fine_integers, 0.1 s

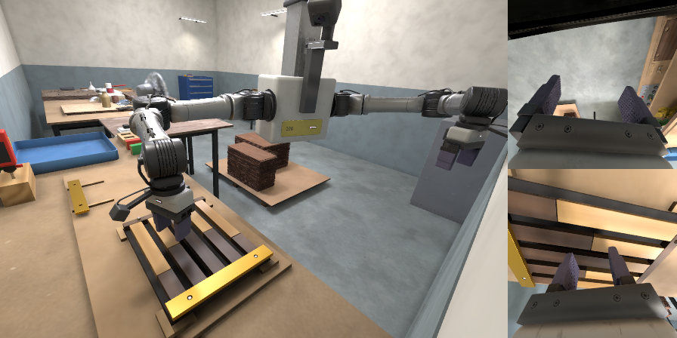R 458 -583 89, 0 0 -100, -78 -63 0, 50. L 577 203 210, 0 0 -100, 0 -100 0, 94. Base. Camera 910 -591 436, -83 37 -41, 39 92 5
45809,-58328,8947,-28294,13552,-7,4995,57743,20339,20950,31406,4,2,9400,0,0,0

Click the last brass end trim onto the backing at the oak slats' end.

41245,-61814,8888,-29227,11410,-17,4995,57735,20335,20942,31414,5,1,9400,3,-3,-2
